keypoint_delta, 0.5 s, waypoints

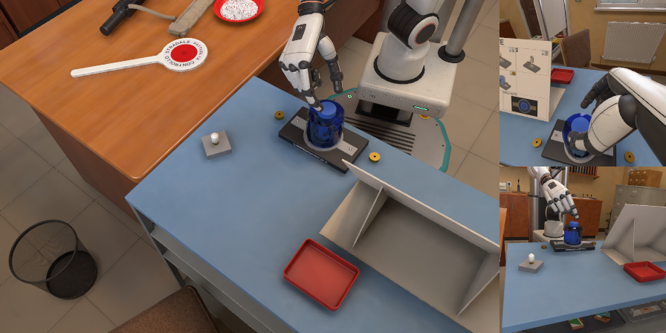R 151 747 714, 42 82 -39, -66 -2 -75, 36, tips 21 27 177, 21 106 178, 9 62 105, -14 57 94, -30 56 85. Base. Camera 926, -5 82 56, 100 5 0

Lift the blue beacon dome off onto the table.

R499502500504499504498499497t500500500i500499500m500500500r500500500l500500500 B500500500
